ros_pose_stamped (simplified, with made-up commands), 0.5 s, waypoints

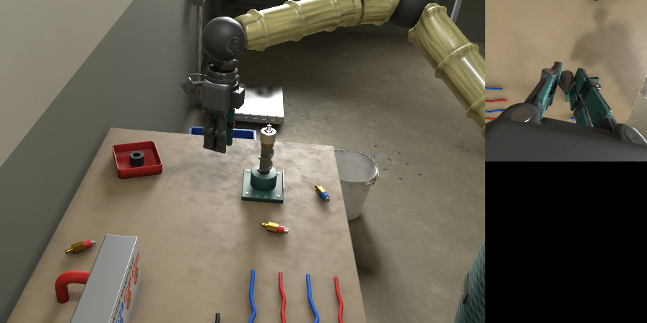R 756 -133 159, 0 1 -100, 0 -100 -1, 25. Camera 383 778 751, 27 -79 -55, -93 -36 7
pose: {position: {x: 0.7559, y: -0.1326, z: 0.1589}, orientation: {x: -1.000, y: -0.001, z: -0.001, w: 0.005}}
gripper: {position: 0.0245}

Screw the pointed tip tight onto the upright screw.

pose: {position: {x: 0.6947, y: -0.1896, z: 0.2255}, orientation: {x: -1.000, y: -0.001, z: -0.001, w: 0.003}}
gripper: {position: 0.0005}
